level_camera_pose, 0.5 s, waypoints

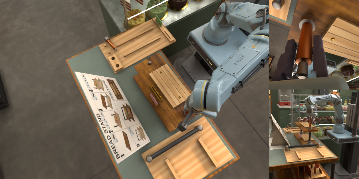R 184 606 116, 0 100 0, -93 0 37, 29. Base. Camera 853, -5 95 32, 100 5 0
R546651279500600500407500537029 B500500500

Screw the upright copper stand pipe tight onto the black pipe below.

R547651275500600500424500435029
